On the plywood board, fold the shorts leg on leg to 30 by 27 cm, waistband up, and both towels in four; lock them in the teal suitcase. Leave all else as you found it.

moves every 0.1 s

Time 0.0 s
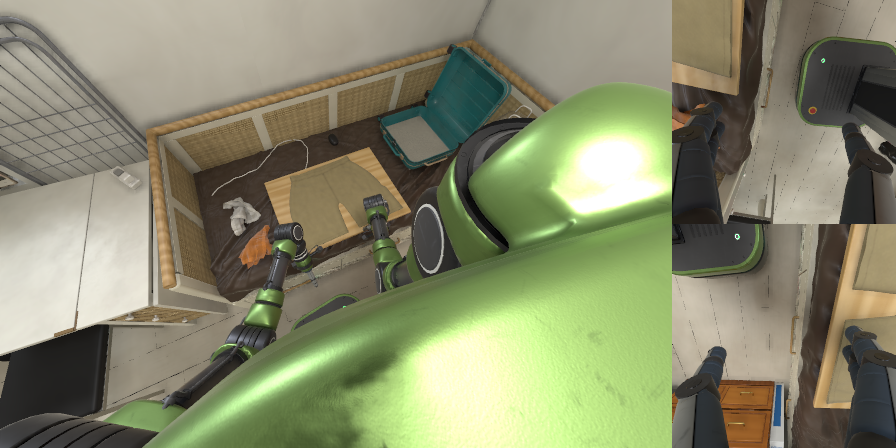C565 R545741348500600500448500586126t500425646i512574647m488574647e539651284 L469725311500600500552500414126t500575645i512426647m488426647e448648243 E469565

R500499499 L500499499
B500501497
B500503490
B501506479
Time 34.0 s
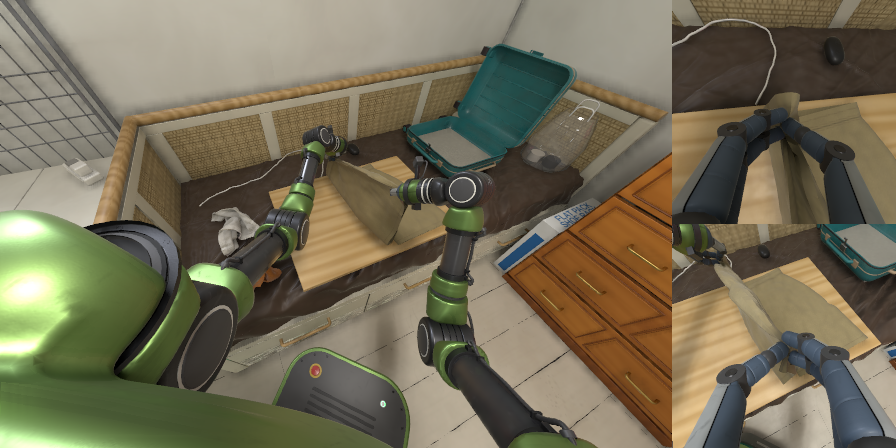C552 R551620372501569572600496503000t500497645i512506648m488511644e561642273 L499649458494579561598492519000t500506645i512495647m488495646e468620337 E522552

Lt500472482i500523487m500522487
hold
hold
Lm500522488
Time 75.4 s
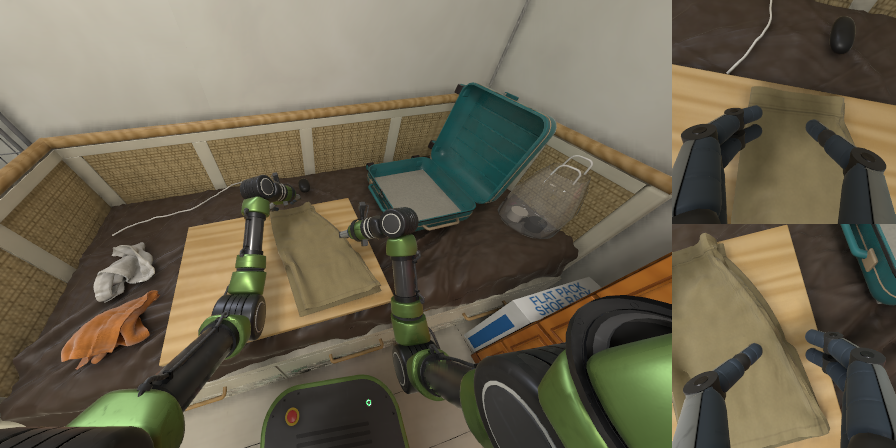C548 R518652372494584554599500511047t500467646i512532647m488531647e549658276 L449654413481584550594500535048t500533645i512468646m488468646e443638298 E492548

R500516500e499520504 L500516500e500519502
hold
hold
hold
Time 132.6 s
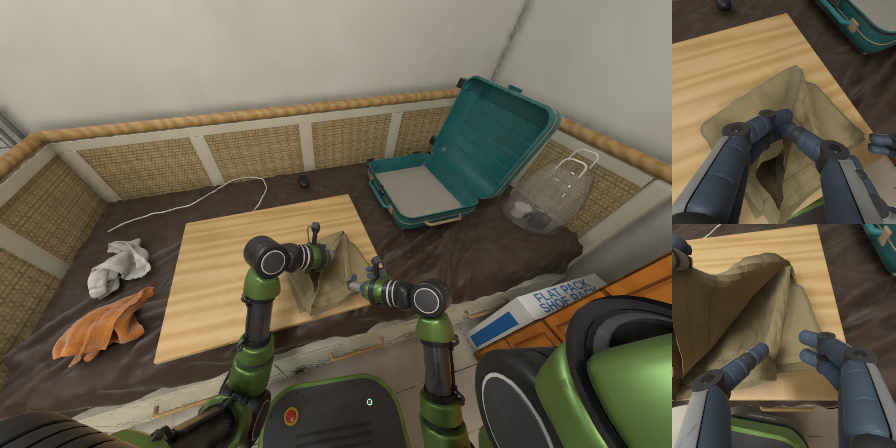C548 R520650335475568569595502532033t500475645i512524647m488524646e555655228 L490637346515573566597502476000t500501644i512501645m488495648e450656253 E492548

R520475537491506496500 L525515484
R522475538491506496500 L525516484500502502500
R522477537493506496500 L522517485
R522478535495505497500 L520517487
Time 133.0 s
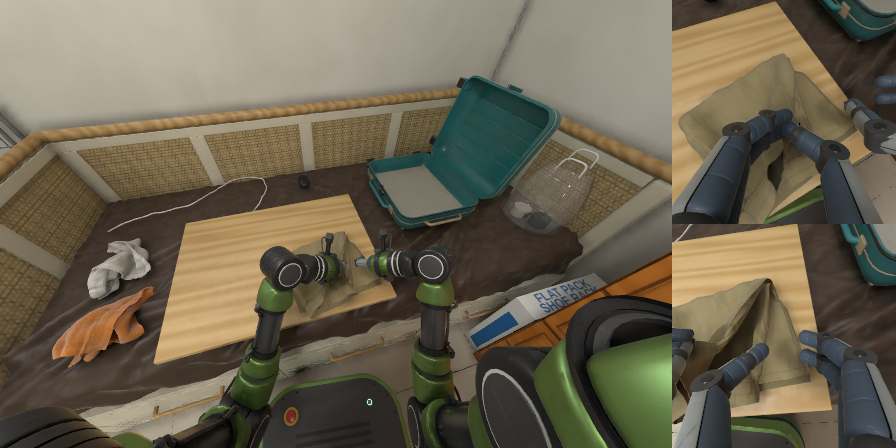C548 R527642347483575564597501525033t500475645i512524647m488524646e554658252 L498642341515574566596504474000t500501644i512501645m488495648e450657248 E492548

R522480533497505498500 L518518488500501501500
R521481532498504499500 L516519489
R521483530498504499500 L515520490500500502500
R521485529499504499500 L513521491501500502500
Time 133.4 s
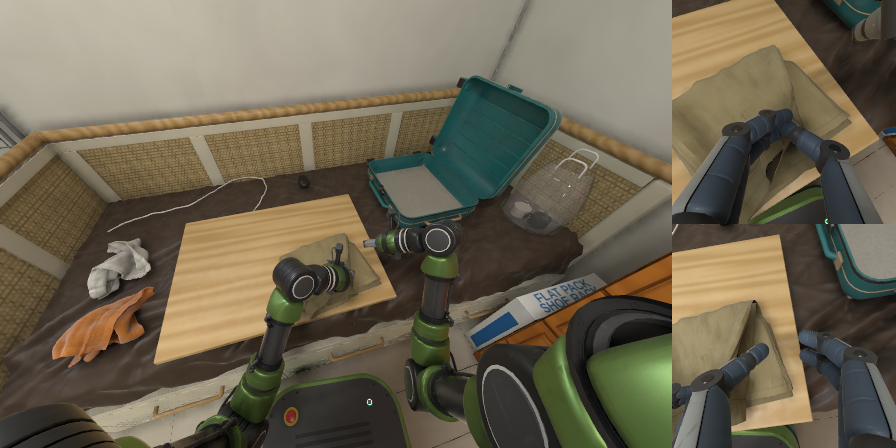C548 R534636358487578562598500521033t500475645i512524647m488524646e555656269 L504649338514574565596505473000t500501644i512501645m488495648e449657243 E492548

R520486527499503500500 L512519491
R519487525499503500500 L510519492
R518489523499503500500 L509518493500500501500
R516490520 L508516494
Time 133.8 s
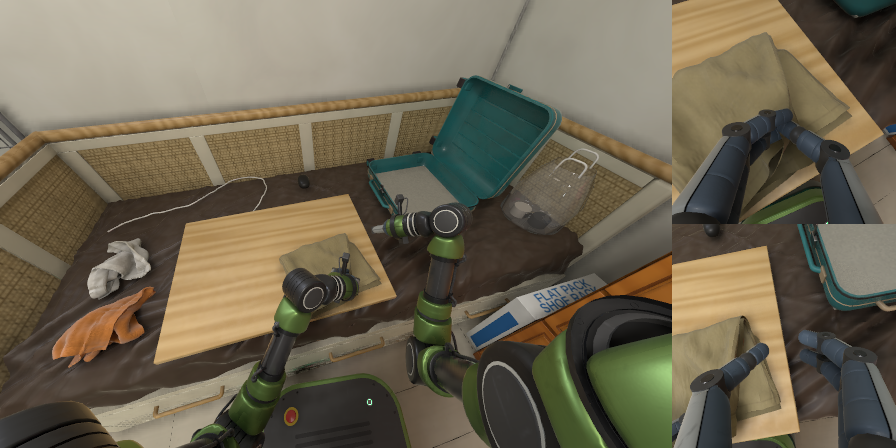C548 R540632366489579561599500517033t500475645i512524647m488524646e557653279 L507655336513574566596507474000t500501644i512501645m488495648e448658239 E492548

R511493514
L503506497
hold
L500500499
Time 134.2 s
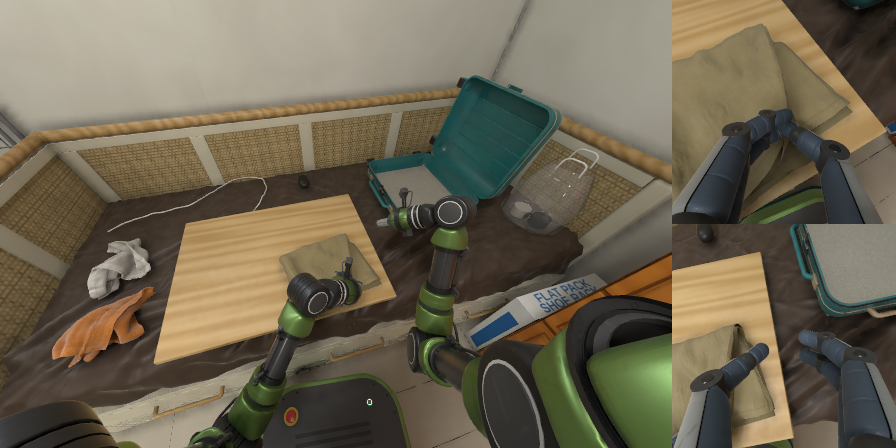C548 R543631370490579561599500516033t500475645i512524647m488524646e558652283 L509658335512574566596508474000t500501644i512501645m488495648e447658238 E492548

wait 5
R499499499
hold
hold
L501501498
L502503498
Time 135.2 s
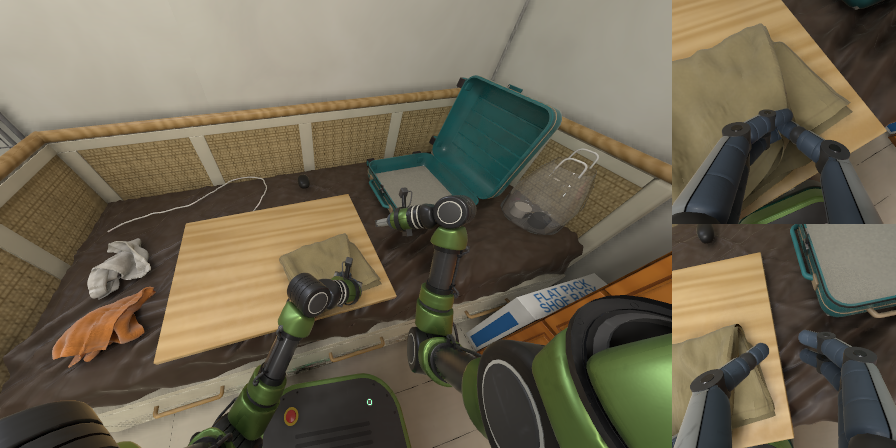C548 R543631370490579561599500516033t500475645i512524647m488524646e558652283 L509658335512574566596508474000t500501644i512501645m488495648e447658238 E492548

L503505497501500500500
L502505497
L501504497
hold
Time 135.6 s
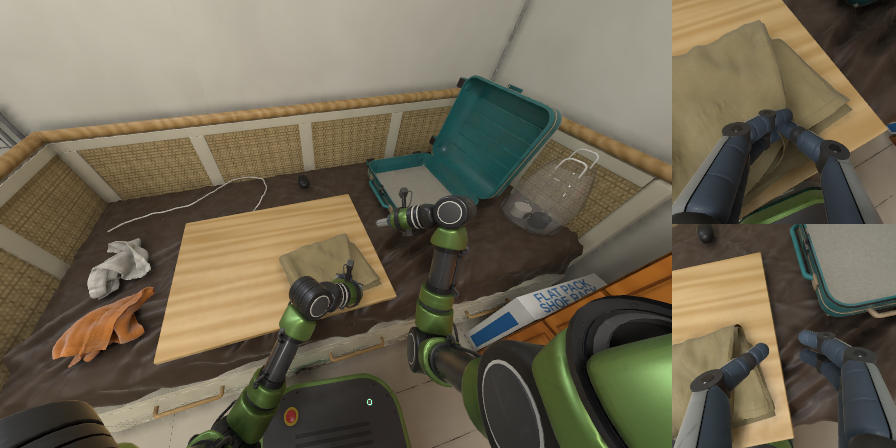C548 R543631370490579561599500516033t500475645i512524647m488524646e558652283 L510660334512574567596508474000t500501644i512501645m488495648e446658237 E492548

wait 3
L500499499
Lt500475483i500518489m500526485
Lt500486490i500508494m500516491
Lt500508499i500489500m500495498
Lt500524501i500482501m500479499
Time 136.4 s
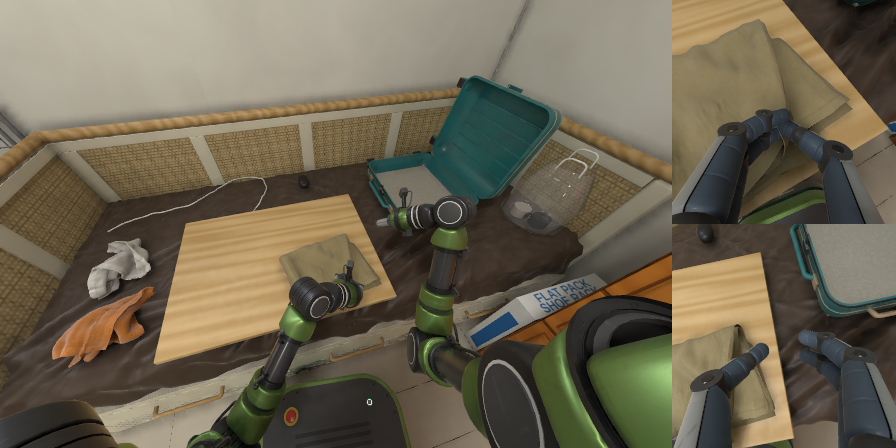C548 R543631370490579561599500516033t500475645i512524647m488524646e558652283 L510660334512574567596508474000t500502643i512498645m488495647e446658236 E492548

Lt500525502i500476502m500479499
Lt500524502i500480502m500480500
Lt500510501m500491500
Lt500503500m500497500
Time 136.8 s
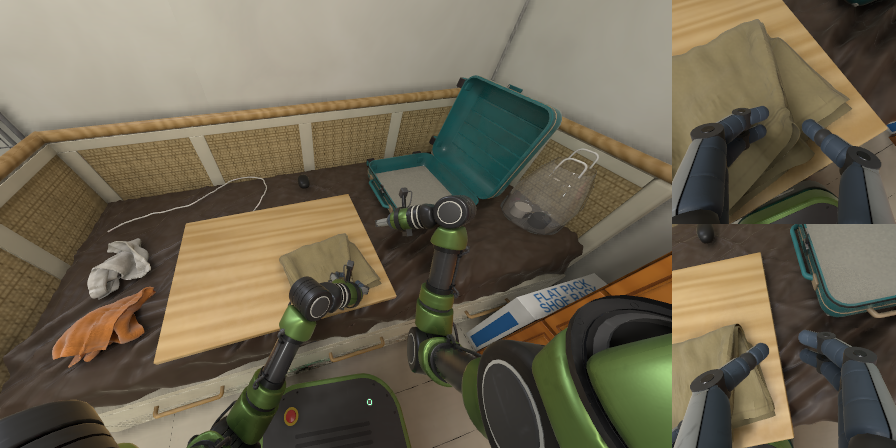C548 R543631370490579561599500516033t500475645i512524647m488524646e558652283 L510660334512574567596508474038t500529645i512475647m488473646e446658236 E492548

Lt500499500
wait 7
L500491498499500500500
L501483496498499500500
L501475496497498499500
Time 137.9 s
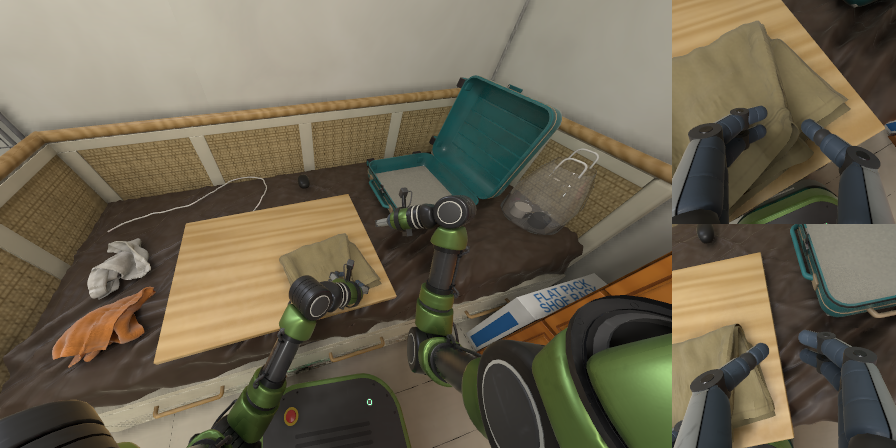C548 R543631370490579561599500516033t500475645i512524647m488524646e558652283 L510658333512574566596508474038t500528645i512473647m488473646e447658237 E492548

L500472496497497499500
L497471498496495499500
L494471500496494499500
L487472503496492498500
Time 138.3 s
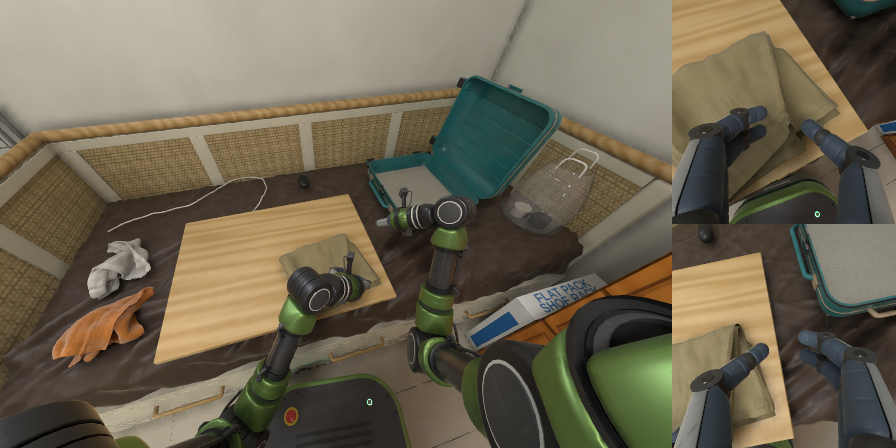C548 R543631370490579561599500516033t500475645i512524647m488524646e558652283 L509649333510577563597506478038t500528645i512473647m488473646e450657243 E492548

L478473506497490498500
L468474510497488498500
L462475513497487498500
L457477515496487498500
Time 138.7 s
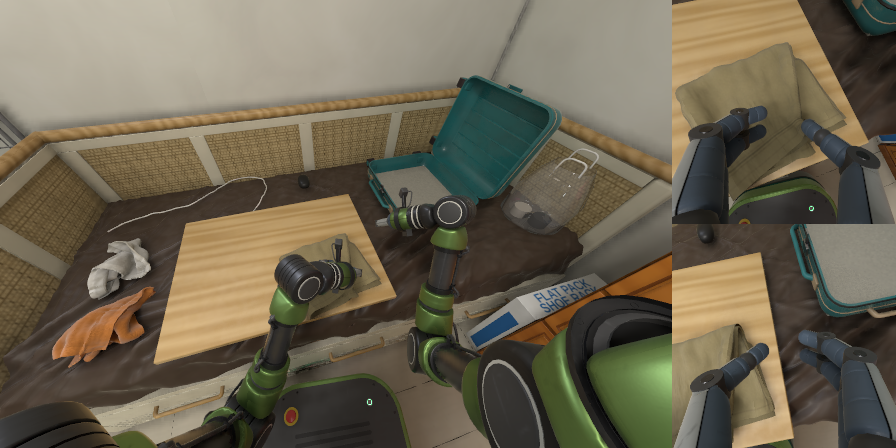C548 R543631370490579561599500516033t500475645i512524647m488524646e558652283 L501641335505579561599502489038t500528645i512473647m488473646e452656248 E492548

L456480517496487498500
L457483517497487499500
L459485518498488499500
L461487518500489500500
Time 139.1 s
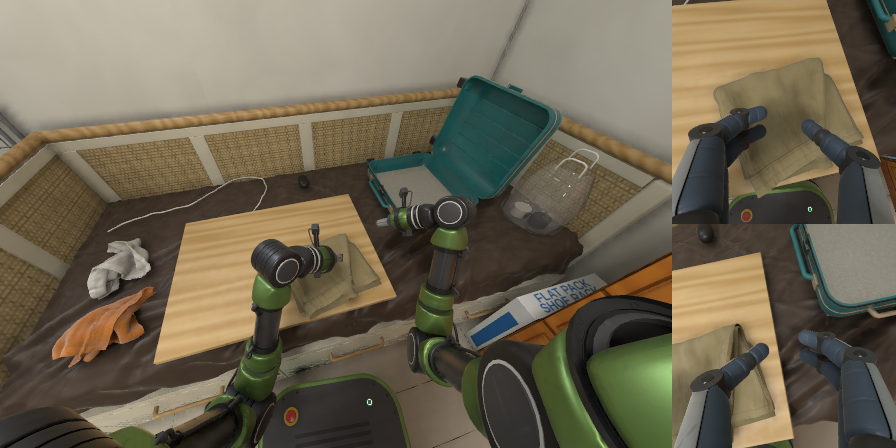C548 R543631370490579561599500516033t500475645i512524647m488524646e558652283 L489636340499581559600500502038t500528645i512473647m488473646e452655254 E492548

L462488519500489500500
L463489519500489500500
L464490519500489500500
L466492519500490501500
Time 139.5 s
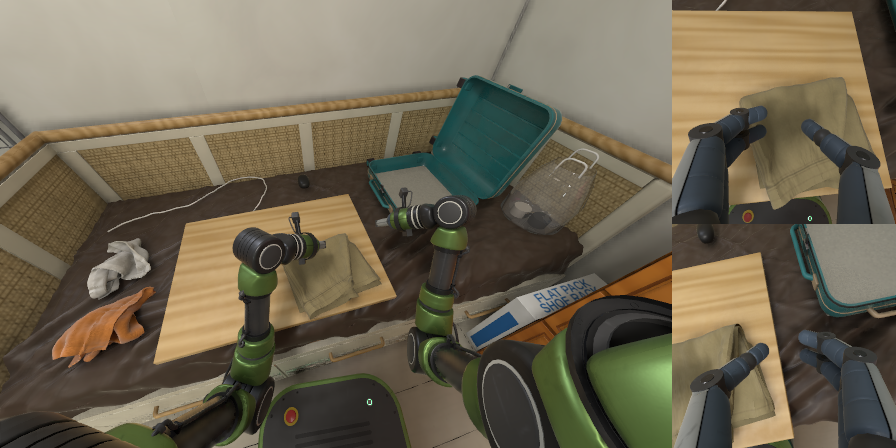C548 R543631370490579561599500516033t500475645i512524647m488524646e558652283 L475632347491581558599500515038t500528645i512473647m488473646e451654260 E492548

L467493519501491501500
L470495519501491501500
L472496518501492500500
L475497516500493500500
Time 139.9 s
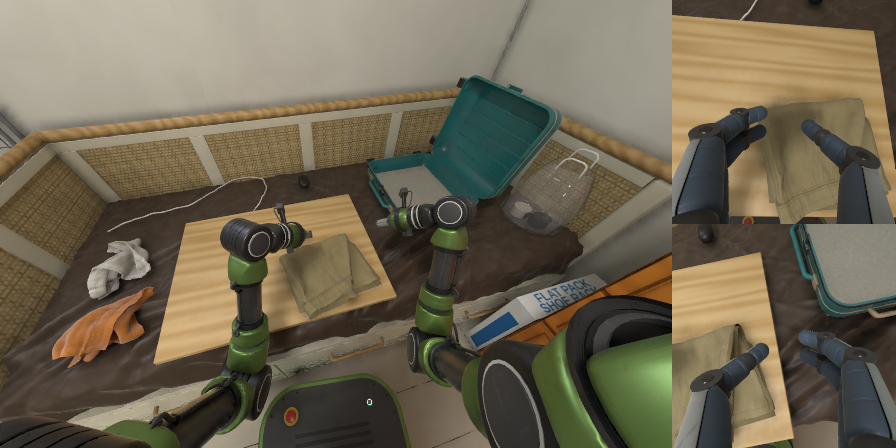C548 R543631370490579561599500516033t500475645i512524647m488524646e558652283 L465630353485581557597500525038t500528645i512473647m488473646e449652264 E492548

L477497514500494500500
L484498509
L491499505
hold
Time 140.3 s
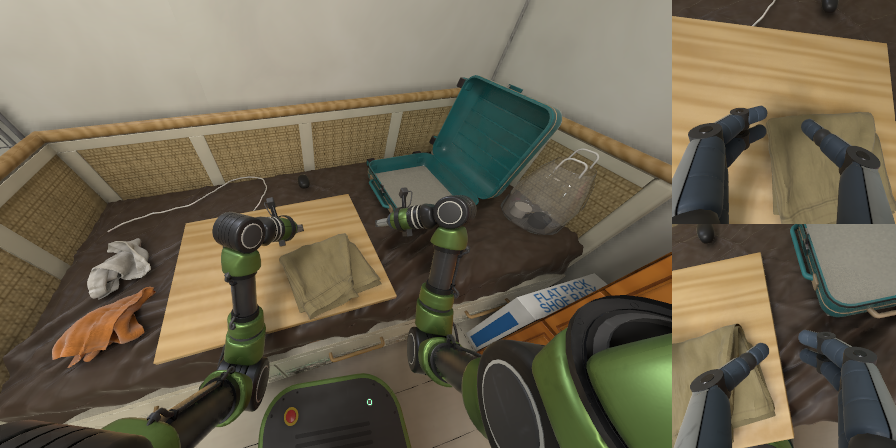C548 R543631370490579561599500516033t500475645i512524647m488524646e558652283 L459629357482581556595500530038t500528645i512473647m488473646e447652267 E492548

hold
hold
B500499501
B499494506
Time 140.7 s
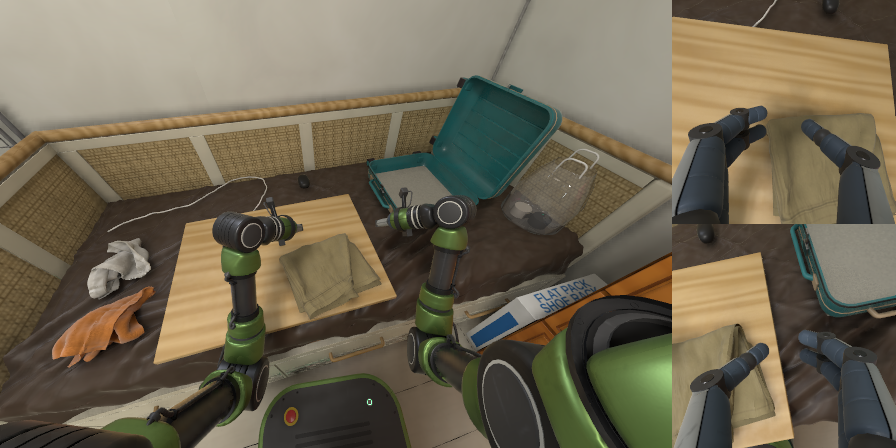C548 R543631370490579561599500516033t500475645i512524647m488524646e558652283 L459630357482581556595500530038t500528645i512473647m488473646e447652267 E492548

B497483517
B495470530
B493458541
B492448550
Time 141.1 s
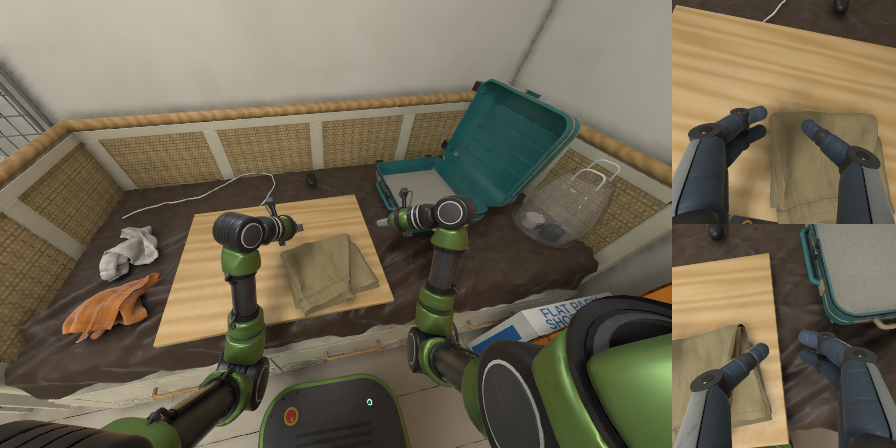C548 R545634369491579561599500514033t500475645i512524647m488524646e559655282 L460633358483581556596500528038t500528645i512473647m488473646e448655268 E492548

B491440558
B491436563
B491434565
B492434565
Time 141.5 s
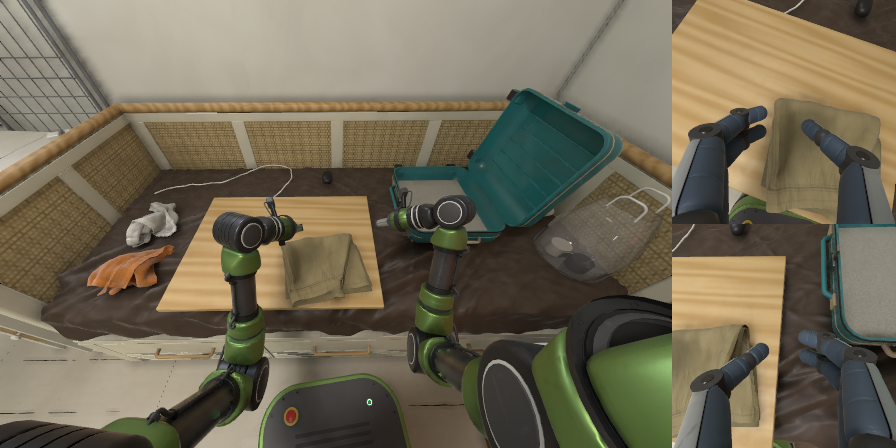C548 R547632370491579561599500514033t500475645i512524647m488524646e561653283 L462631359483581556596500528038t500528645i512473647m488473646e449653269 E492548

B492437562
B492443557
B492451549
B494460539
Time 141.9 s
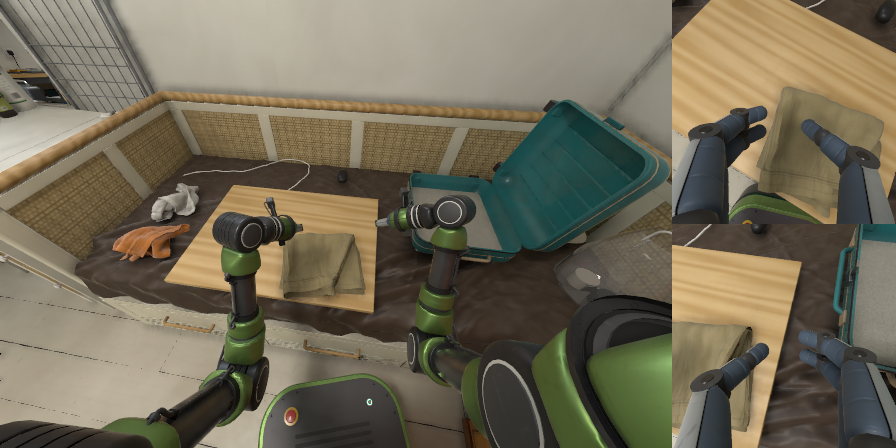C548 R544630376490579561599501516033t500475645i512524647m488524646e558651288 L460628362482581556595501530038t500528645i512473647m488473646e447650273 E492548

B495472527
B497485515
hold
hold
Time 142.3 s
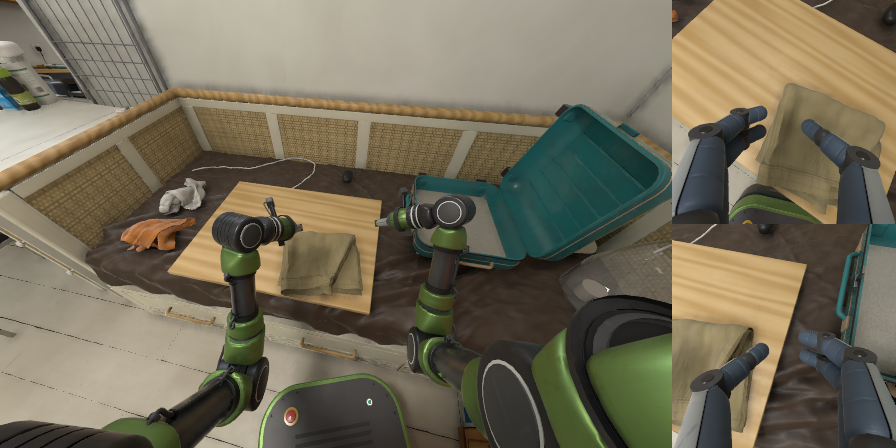C548 R540632370491579561599500515033t500475645i512524647m488524646e554653283 L455631358483581556596500529038t500528645i512473647m488473646e443653268 E492548

hold
L501499499
hold
hold
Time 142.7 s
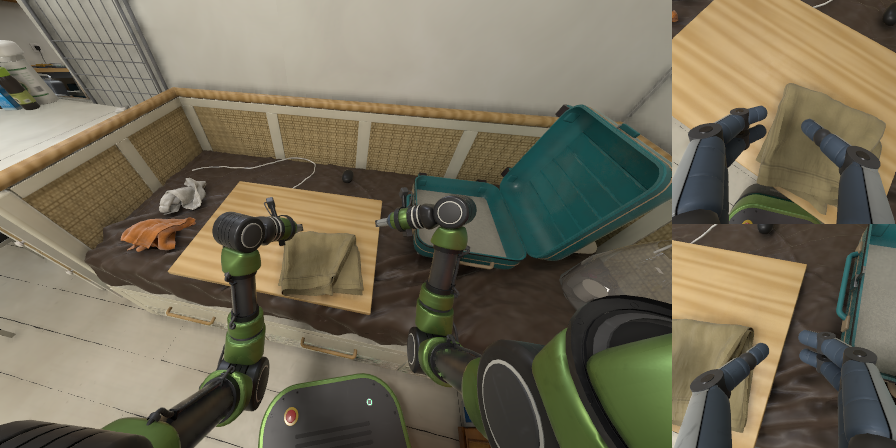C548 R541632370491579561599500515033t500475645i512524647m488524646e555653283 L456631358483581556596501529038t500528645i512473647m488473646e444653268 E492548

hold
hold
E492498
E471493
E447487
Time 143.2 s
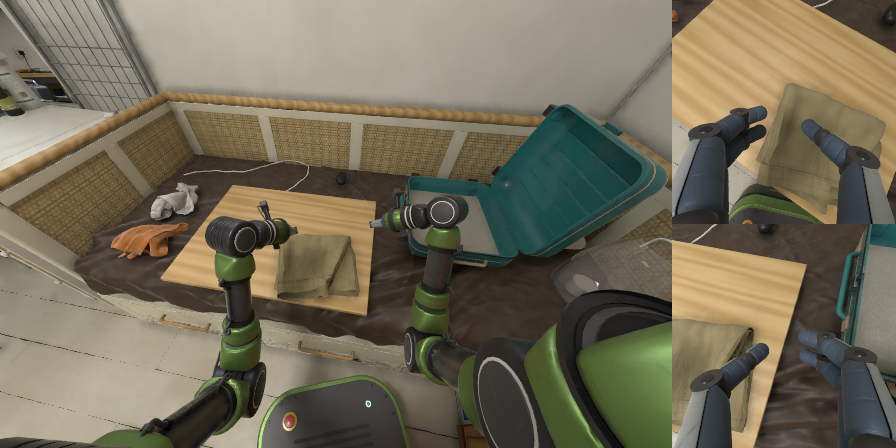C548 R536632371489579561598500518033t500475645i512524647m488524646e553653284 L452631357481581555595501532038t500528645i512473647m488473646e442653267 E489547

E435484
E445486
hold
hold
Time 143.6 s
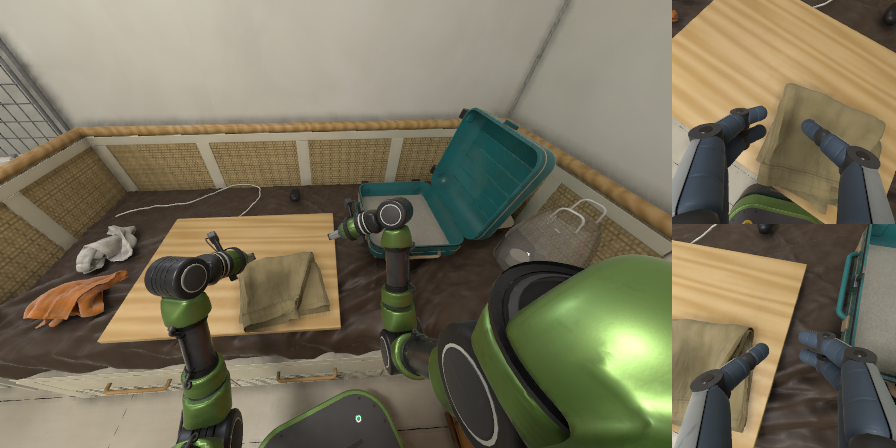C544 R501635375475579556592500540033t500475645i512524647m488524646e538656295 L423634342469581550585501553038t500528645i512473647m488473646e434656252 E477544

hold
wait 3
R499499499501500500500t500499500i500501500m500501500
R496499500506497498500t500490500i500510500m500510500 L498499498
R492499500513494496500t500488500i500512500m500512500 L495499497500499500500
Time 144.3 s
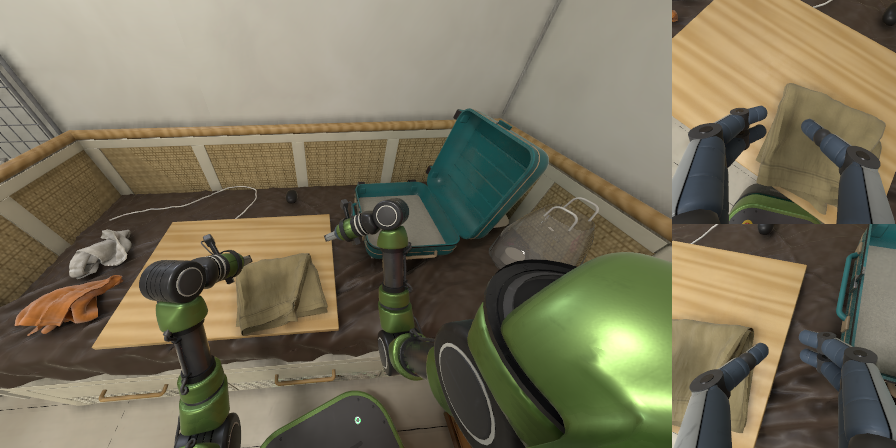C544 R498635375474578557591499542037t500473645i512526647m488526646e537656295 L421634340468581549584501554038t500528645i512473647m488473646e434656251 E476544

R488498501518492494500 L492499496
R486498501520491493500 L491499495500498500500
R486498501521490492500 L490499495
R485499501522489491500 L490499494500498500500
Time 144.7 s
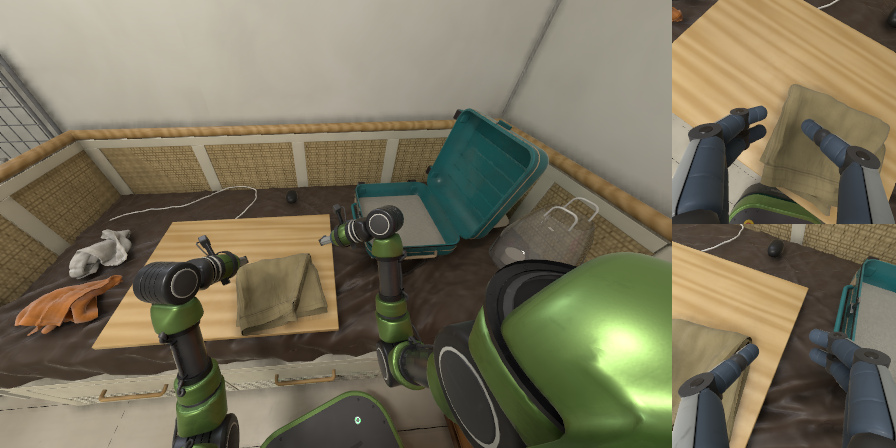C544 R495635376474569568587486548055t500463645i512536647m488536646e536658290 L419634339467581548583501555038t500528645i512473647m488473646e433656250 E476544

R485500501522488490500 L490499494
R485500501522488490500 L489499494500498500500
R484500501522487489500 L488499494500498500500
R484500501523486488500 L488499494500498500500
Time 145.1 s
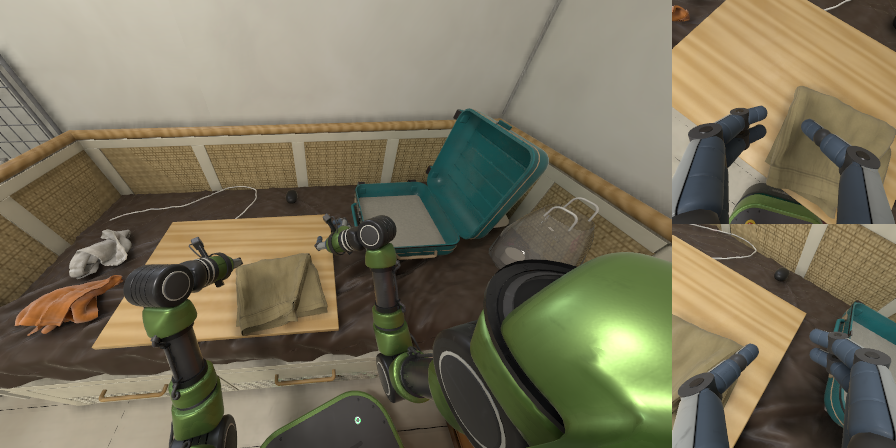C544 R490634377471554579577465553056t500463645i512536647m488536646e535660283 L415634338466581548582500557038t500528645i512473647m488473646e432656250 E476544

R483500501523486487500 L487499493500498500500
R483501500523485486500 L487500493500498500500
R483500500523484486500 L487500493500498500500
R483501499523483485500 L486500493500497500500
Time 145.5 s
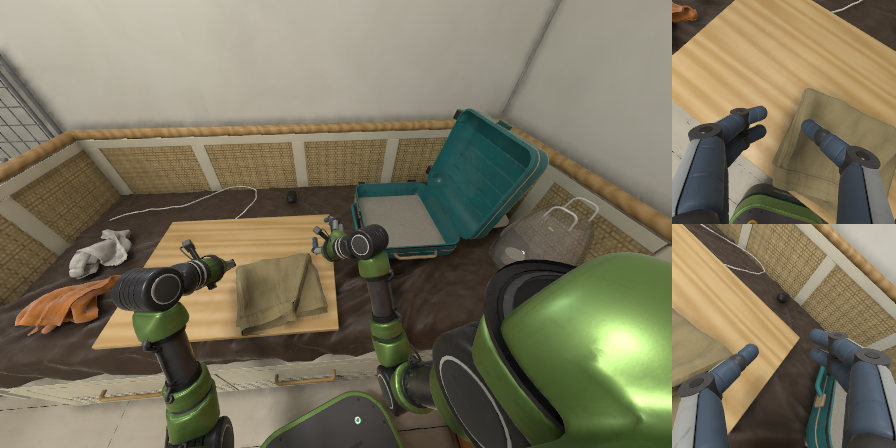C544 R484634378463536586560438551056t500463645i512536647m488536646e536661278 L411634336465581547581500559038t500528645i512473647m488473646e431656249 E476544

R482500499523483484500 L485499492
R482500499522482484500 L485499492500497500500
R481500499522481483500 L485499492
R481501498521481482500 L485499492500497500500
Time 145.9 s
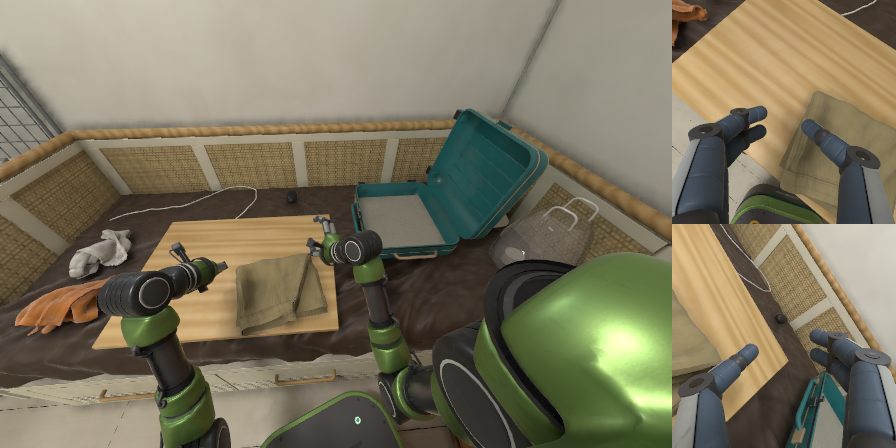C544 R478634378451522584537418543056t500463645i512536647m488536646e536661276 L406634333464581546579500561038t500528645i512473647m488473646e429657248 E476544

R480501498521480481500 L484499492500497500500
R479501497521479480500 L484499492500497500500
R477501498520478480500 L484498492500497500500
R477501498520477479500 L484498492500497500500
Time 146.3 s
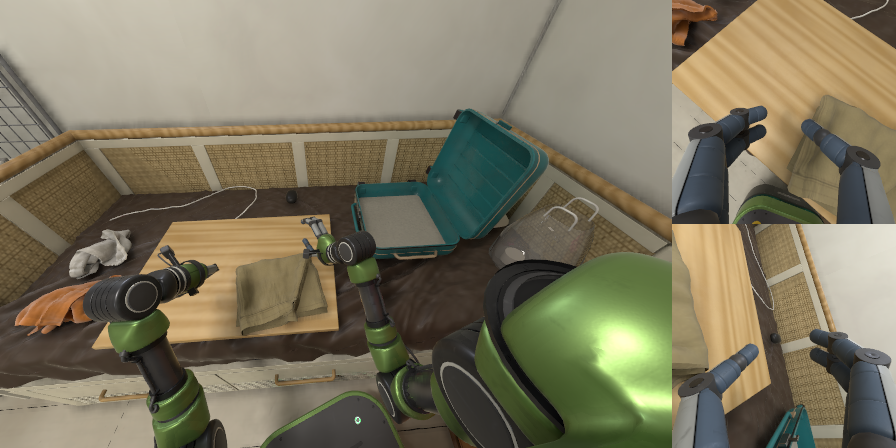C544 R472634377438516577513405530056t500463645i512536647m488536646e535661277 L401634331463581545577500563038t500528645i512473647m488473646e428657247 E476544

R476501498519476478500 L484498492500497500500
R476501497518476478500 L483499491500497500500
R476502497517475477500 L483499491
R476502497516474477500 L483499491500497500500
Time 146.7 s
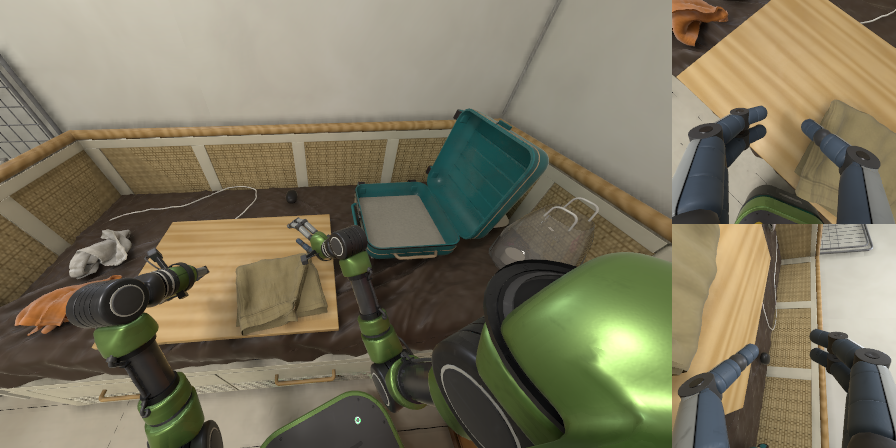C544 R463635376422518560481402506056t500463645i512536647m488536646e532660282 L395633328462581544575500566038t500528645i512473647m488473646e426657246 E476544

R477502497516474477500 L484499492
R477502498516473477500 L484499492500497500500
R479502498515473477500 L484499492500497500500
R480502498515472477500 L484499492500497500500
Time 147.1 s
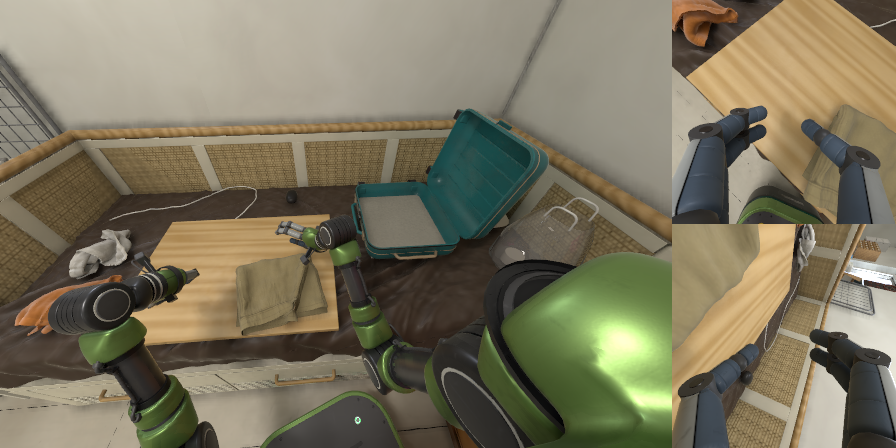C544 R455637375414531540459411480056t500463645i512536647m488536646e527657290 L390633326461582542573500568038t500528645i512473647m488473646e424657245 E476544

R482502498514472477500 L484499492500497500500
R484503498514472477500 L484499492
R485503499513472477500 L484499492500497500500
R486504498513471477500 L485499492
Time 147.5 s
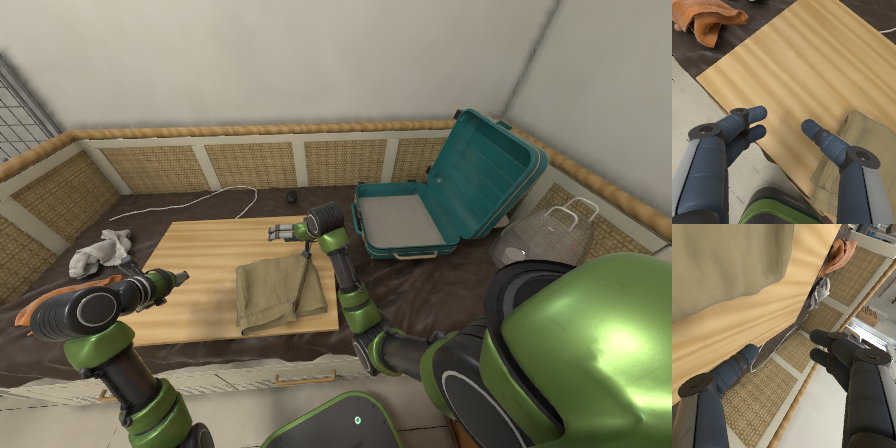C544 R449638374415549519449428453056t500463645i512536647m488536646e521653298 L385633323460582541571500570038t500528645i512473647m488473646e423656245 E476544

R486504499512471477500 L485499492500497500500
R487505499512471477500 L486499493
R487506498511471477500 L486499493500497500500
R488507498511471477500 L487499493
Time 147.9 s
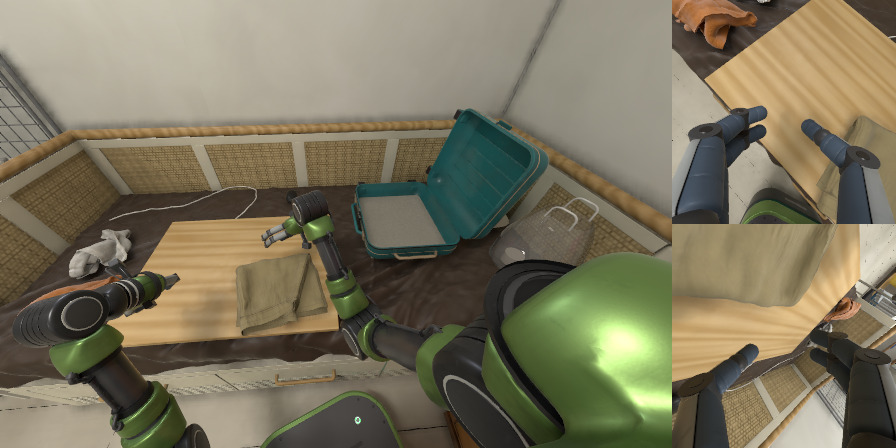C544 R445640374424565502451446431056t500463645i512536647m488536646e514648304 L380633321459582540570500572038t500528645i512473647m488473646e421656244 E476544

R488508497511471477500 L487499493500497500500
R489509498511471478500 L487499493
R489510497510472478500 L488499494500498500500
R490510498509472478500 L489498494500498500500
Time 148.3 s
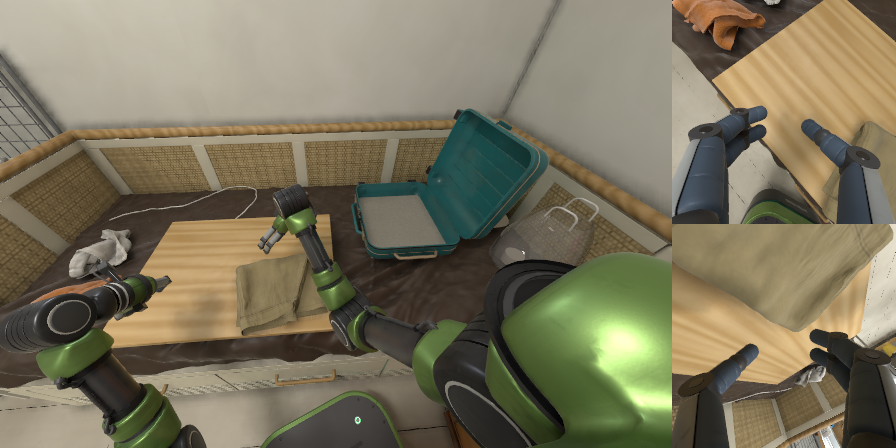C544 R442644373448584489468469410056t500463645i512536647m488536646e507643308 L376633319458582539567500574038t500528645i512473647m488473646e420656244 E476544

R490511497509472478500 L489498494
R491511497508472478500 L490498494500498500500
R491512497508473479500 L490499495
R492512497508473479500 L491499495500498500500
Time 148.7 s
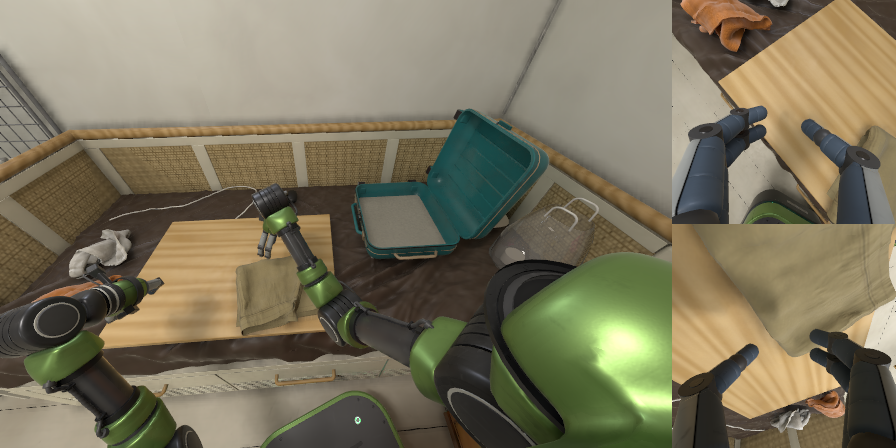C544 R439648372474595485492482402056t500463645i512536647m488536646e500639309 L372633317457582538566500575038t500528645i512473647m488473646e418656243 E476544

R493512497508474479500 L492499496
R495512497507475480500 L493499496
R496508498505482486500 L495499497500499500500
hold
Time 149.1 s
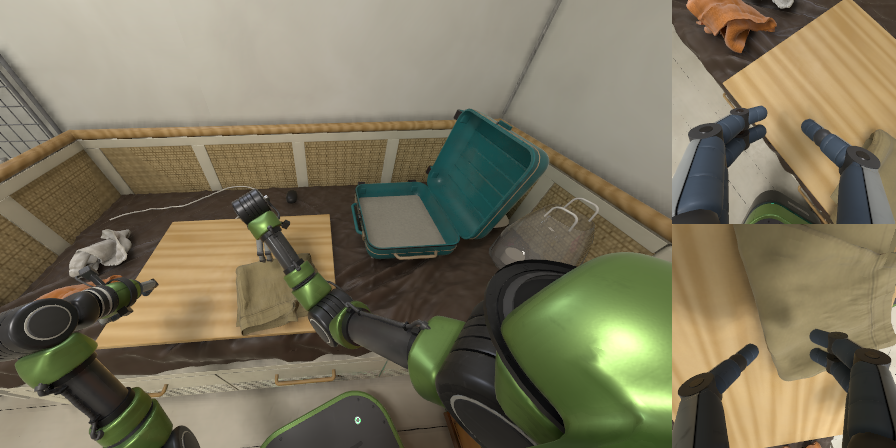C544 R438652371500599489516489402056t500463645i512536647m488536646e495636308 L369633316457582538565500576038t500528645i512473647m488473646e417656243 E476544

R500501499
hold
hold
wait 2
R502500500
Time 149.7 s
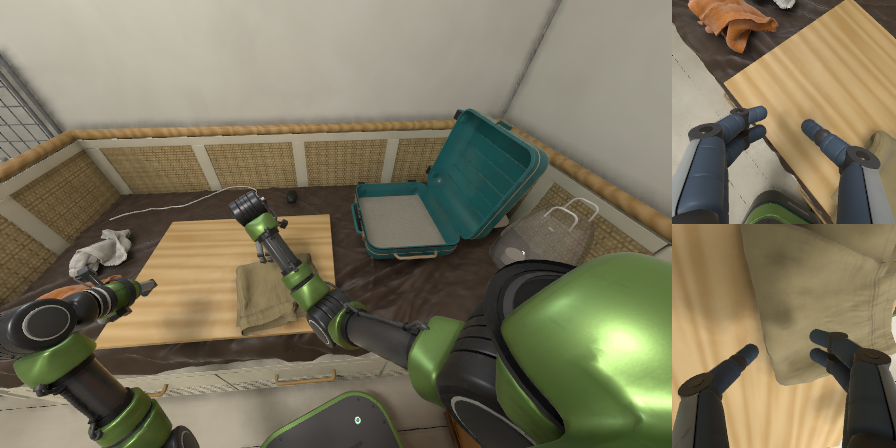C544 R438652371502599490519489402056t500463645i512536647m488536646e495636307 L369633316457582537565499576038t500528645i512473647m488473646e417656243 E476544

hold
hold
hold
R501505500
R501511500499499500500
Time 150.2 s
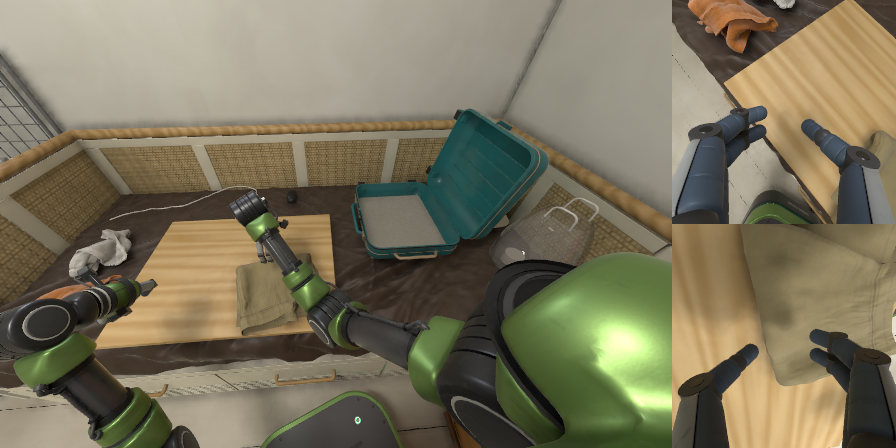C544 R438653371502599490519489402056t500463645i512536647m488536646e495636307 L369633316457582537565499576038t500528645i512473647m488473646e417656243 E476544

R502518501498498499500
R502522501497498499500
R501526501497498499500
R501528501497498500500
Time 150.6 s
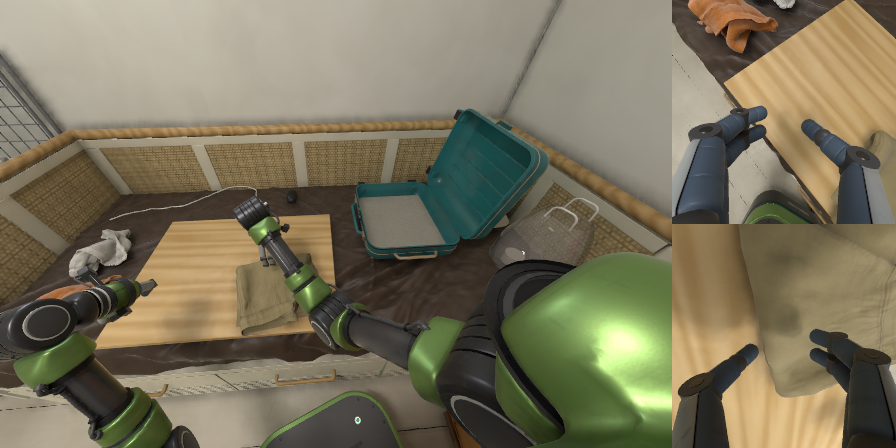C544 R438660372503599487520486403056t500463645i512536647m488536646e496637307 L369633316457582537565499576038t500528645i512473647m488473646e417656243 E476544

R501528501498498500500
R501527502498498500500
R501524501498498500500
R501520501498498500500
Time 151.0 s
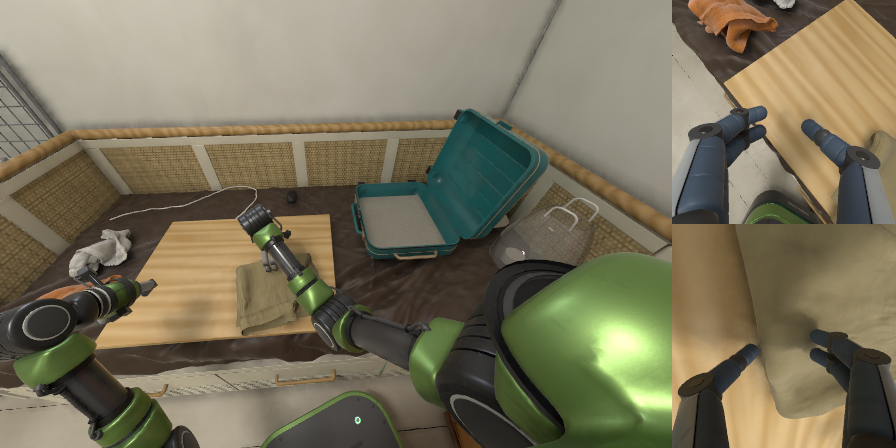C544 R438669372504599484523484404056t500463645i512536647m488536646e498639306 L369633316457582537565499576038t500528645i512473647m488473646e417656243 E476544

R501513500
hold
R501502500
hold
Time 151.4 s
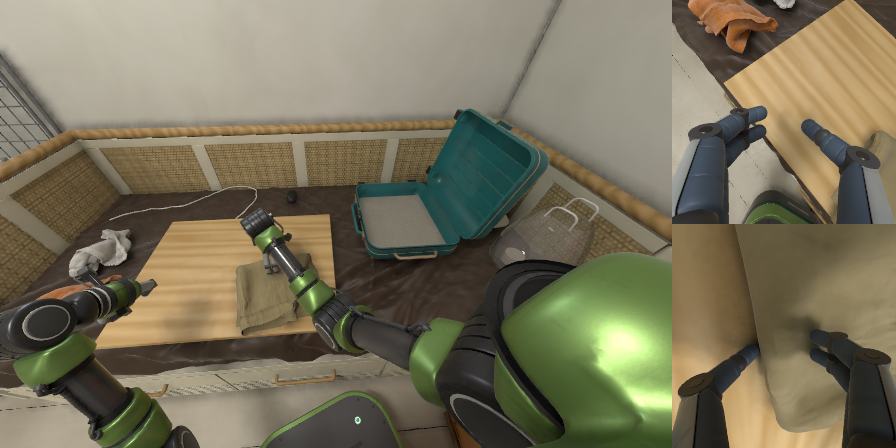C544 R438672372504598483524483404056t500463645i512536647m488536646e498639306 L369633316457582537565499576038t500528645i512473647m488473646e417656243 E476544

hold
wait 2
R501501499
R501502499
R501503499
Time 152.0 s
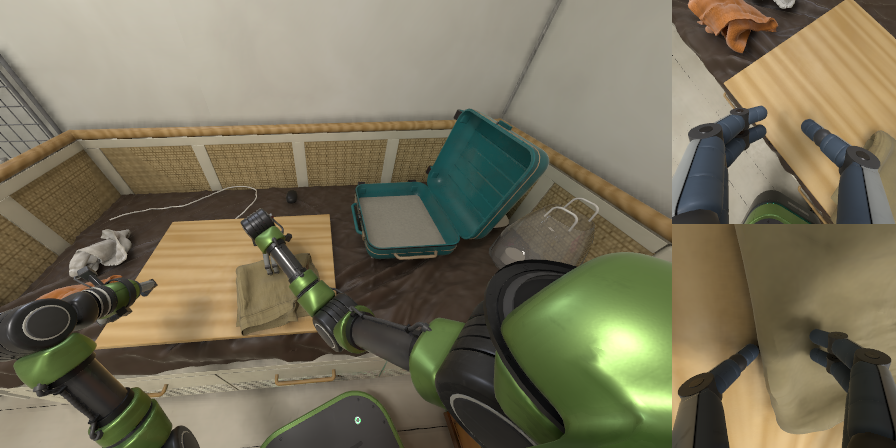C544 R438672372504598483524483404056t500463645i512536647m488536646e498639306 L369633316457582537565499576038t500528645i512473647m488473646e417656243 E476544

R501503500
hold
hold
R501502499
Rt500498501
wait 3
Rt500497501
R501503499
hold
hold
Rt500505500i500495500m500495500
